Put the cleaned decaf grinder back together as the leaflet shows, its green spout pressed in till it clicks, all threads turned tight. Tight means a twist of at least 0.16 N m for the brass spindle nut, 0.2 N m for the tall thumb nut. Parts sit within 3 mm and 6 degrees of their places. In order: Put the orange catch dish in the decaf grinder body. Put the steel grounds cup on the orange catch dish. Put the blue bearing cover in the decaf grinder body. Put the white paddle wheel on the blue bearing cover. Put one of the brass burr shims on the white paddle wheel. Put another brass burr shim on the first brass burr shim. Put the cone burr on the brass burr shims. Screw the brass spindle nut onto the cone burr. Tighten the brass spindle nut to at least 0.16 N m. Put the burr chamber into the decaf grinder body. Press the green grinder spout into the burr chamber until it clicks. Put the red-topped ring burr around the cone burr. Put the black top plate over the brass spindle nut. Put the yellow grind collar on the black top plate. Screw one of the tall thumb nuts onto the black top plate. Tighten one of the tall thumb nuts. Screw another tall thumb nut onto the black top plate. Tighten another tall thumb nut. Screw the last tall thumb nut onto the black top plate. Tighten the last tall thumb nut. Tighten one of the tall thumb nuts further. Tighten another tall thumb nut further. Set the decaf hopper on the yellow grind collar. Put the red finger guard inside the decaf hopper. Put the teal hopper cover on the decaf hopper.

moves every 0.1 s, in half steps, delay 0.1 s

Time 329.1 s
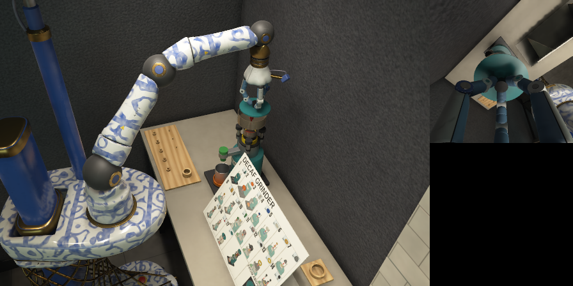C542 R536692517500600500424500435017t500483646i514508647m486508646e461648492

R498508503
hold
hold
Ri489494495m509494496
R500504500t500507497i491495496m507494497
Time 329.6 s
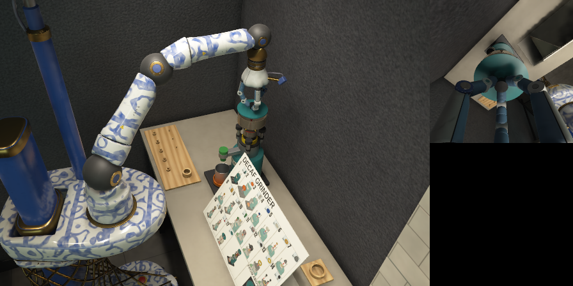C542 R535695519500600500424500434017t500483646i514508647m486508646e460648494

R500508500i492495496m507495497
R500510500t500506497m507495496
R500510500i493495497m507496497
R501510498i494495497m506496497
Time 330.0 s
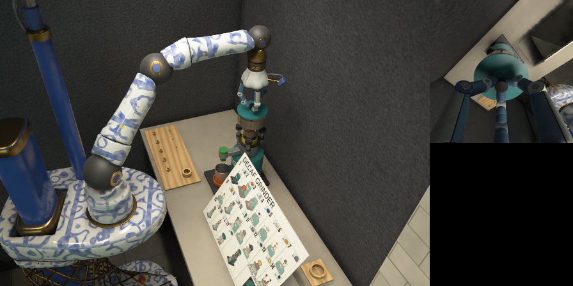C542 R535697519500600500424500435017t500483646i514509647m485508647e459648494

R501510498t500506498i494496497
R500508500t500505498
R500504500
Rm505497497
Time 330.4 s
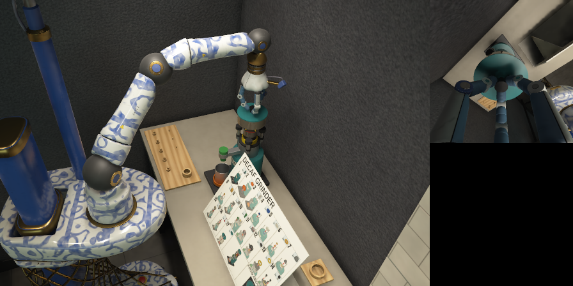C542 R535699519500600500424500435018t500483647i515509647m486508647e459648494

hold
hold
R500500500500496500500t500503499i497498499m503498499
R500500500500494500500t500499500i500500501m500500501
Ri501500500m499500500
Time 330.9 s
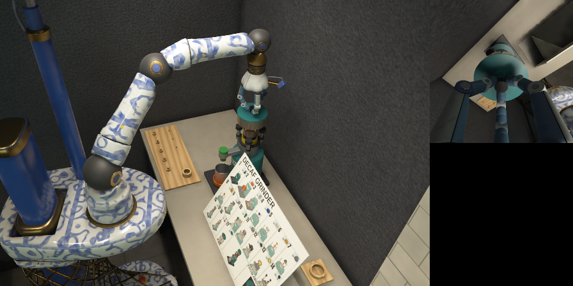C542 R535699519500600500426500433018t500483647i515509647m485508647e459648494

R500498500500498500500t500498500i502501500m499501500
R500496500t500498499i502501499m498501499
R498490499t500497500i503502500m497502500
R498476499t500496500i504502500m496503500e504504501
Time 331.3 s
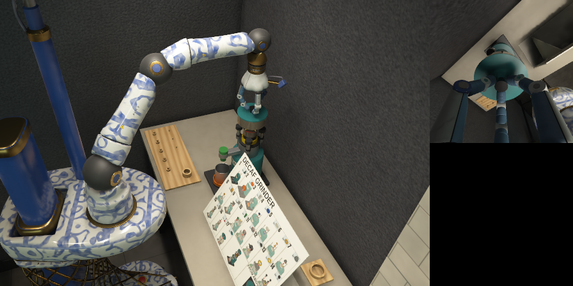C542 R535699519500600500427500432023t500480646i517510647m484509647e459648494

R495458497
R477442492
R453432481
R427442473
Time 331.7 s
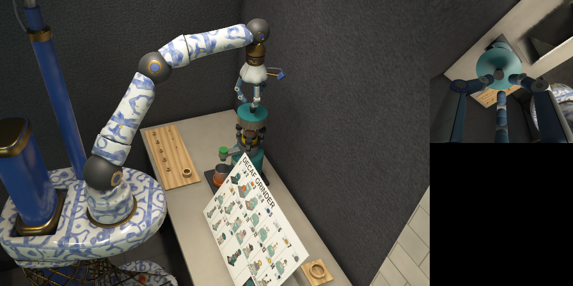C542 R532689518500600500427500432030t500477647i520511647m480512647e458647493

R414458467i500500499
R409476464
R410490465
R426508470
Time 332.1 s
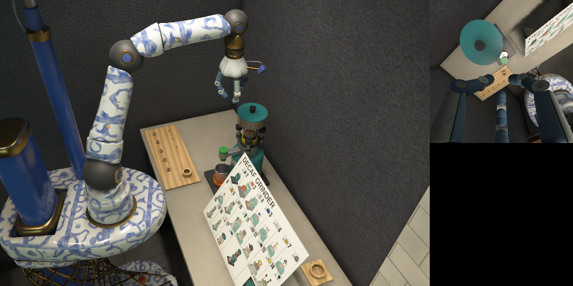C542 R514682511501600501427501432030t500477647i520511646m480512647e441634486

R448520480
R473516490
hold
hold
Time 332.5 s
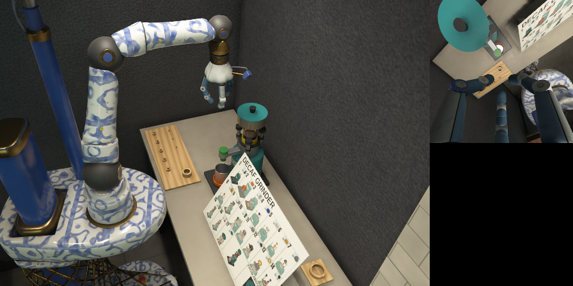C542 R505685508500600500427500432030t500477647i520511646m480512647e430628477

hold
hold
hold
hold
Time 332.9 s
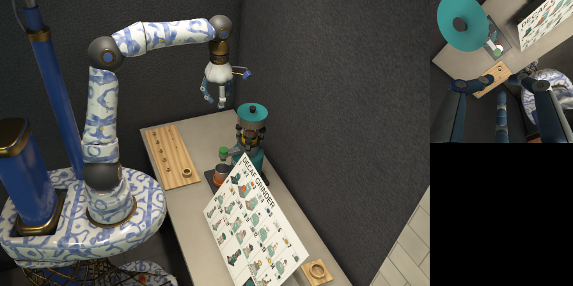C542 R505685508500600500427500432030t500476647i520511646m480512647e430628477

hold
hold
hold
hold
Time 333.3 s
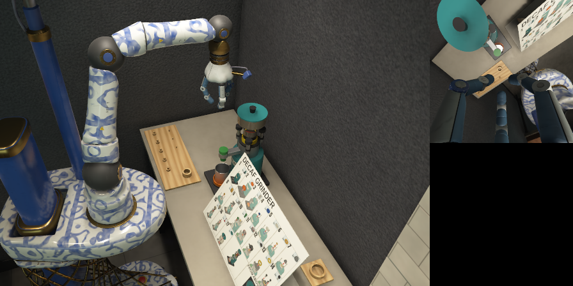C542 R505685508500600500427500432030t500476647i520511646m480512647e430628478

done
